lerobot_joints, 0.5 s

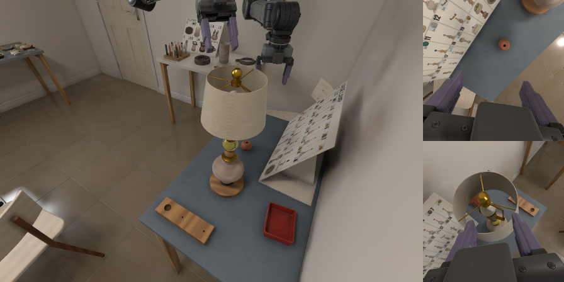R joints 30 -4 -50 86 3 -74 30, 571 124 1274, 61 22 -76, 34 -94 0, 60. L joints -4 0 9 103 1 -99 -11, 403 309 1106, 0 0 -100, 0 -100 0, 94. Torso joints 786. Base. Camera 1105 139 1428, -73 -6 -68, -8 100 0
{"right_j1.pos": 29.9, "right_j2.pos": -4.0, "right_j3.pos": -50.2, "right_j4.pos": 86.3, "right_j5.pos": 3.2, "right_j6.pos": -73.9, "right_j7.pos": 30.2, "right_grip.pos": 64, "left_j1.pos": -4.2, "left_j2.pos": -0.4, "left_j3.pos": 9.3, "left_j4.pos": 103.3, "left_j5.pos": 1.4, "left_j6.pos": -99.1, "left_j7.pos": -10.7, "left_grip.pos": 100, "t1.pos": 786.0, "forward.pos": 0.0, "left.pos": 0.0, "turn_left.pos": 0.0}

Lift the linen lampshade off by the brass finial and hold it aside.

{"right_j1.pos": 32.7, "right_j2.pos": -4.9, "right_j3.pos": -53.6, "right_j4.pos": 83.1, "right_j5.pos": 5.5, "right_j6.pos": -69.2, "right_j7.pos": 31.2, "right_grip.pos": 64, "left_j1.pos": -4.1, "left_j2.pos": -0.4, "left_j3.pos": 9.3, "left_j4.pos": 103.3, "left_j5.pos": 1.4, "left_j6.pos": -99.2, "left_j7.pos": -10.7, "left_grip.pos": 100, "t1.pos": 786.0, "forward.pos": 0.0, "left.pos": 0.2, "turn_left.pos": 0.0}
